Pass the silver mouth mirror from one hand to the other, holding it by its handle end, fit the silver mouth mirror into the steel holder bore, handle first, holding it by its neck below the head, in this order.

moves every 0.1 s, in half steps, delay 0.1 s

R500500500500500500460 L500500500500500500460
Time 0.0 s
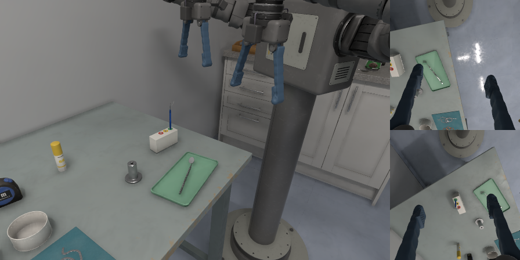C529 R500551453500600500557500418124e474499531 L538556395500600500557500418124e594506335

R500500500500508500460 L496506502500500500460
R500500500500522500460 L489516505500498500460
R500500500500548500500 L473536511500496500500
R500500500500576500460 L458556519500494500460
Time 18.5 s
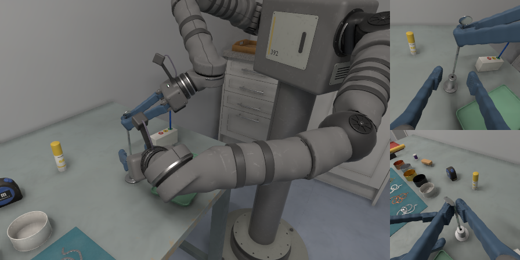C529 R455578391417550477473499596004e490499473 L463593381454541579587500550050e573560351

R500512500
R502514500
R500514500
R500514500
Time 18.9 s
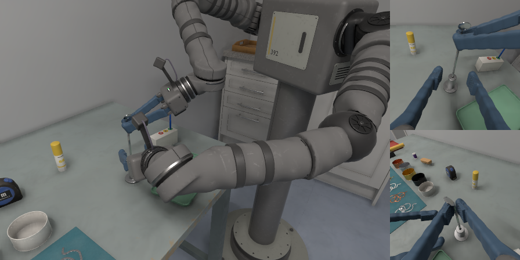C529 R455581391416550477473498596004e491501472 L463593381454541579587500550050e573560351

R500512500
R500512500
R500512500
R500512500
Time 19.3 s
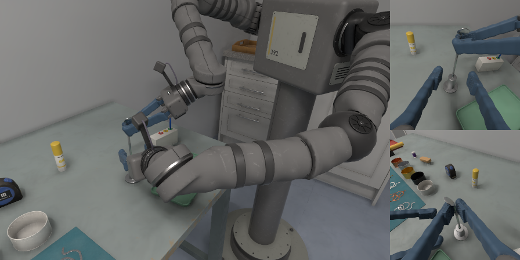C529 R455583391416550477473498596004e491502471 L463593381454541579587500550050e573560351

R500512500
R500514500
R500514500
R500514500
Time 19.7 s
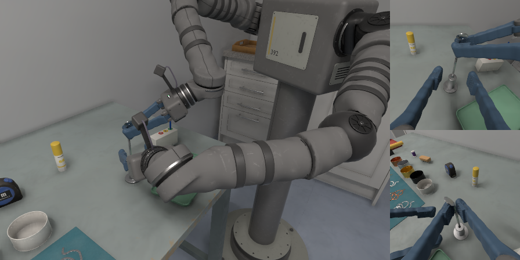C529 R455585391416550477473498596004e491504471 L463593381454541579587500550050e573560351

R500512500
R500512500
R500512500
R500512500
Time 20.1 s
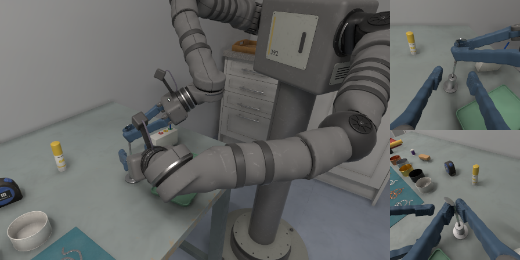C529 R455587391416550477473498596004e490506470 L463593381454541579587500550050e573560351

R500514500
R500514500
R500514500
R500512500
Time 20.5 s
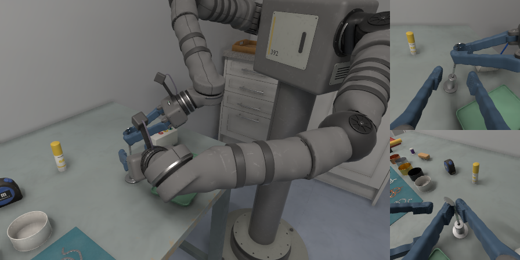C529 R455590391416550477473498596004e490507470 L463593381454541579587500550050e573560351

R500512500
R500512500
R500510500
R500508500
